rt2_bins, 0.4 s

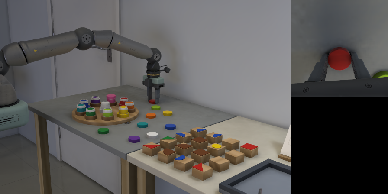R 742 -167 13, 0 0 -100, 0 -100 0, 43. Camera -478 -1511 522, 63 73 -26, 75 -66 0

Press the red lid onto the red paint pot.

0 125 129 169 128 128 128 181
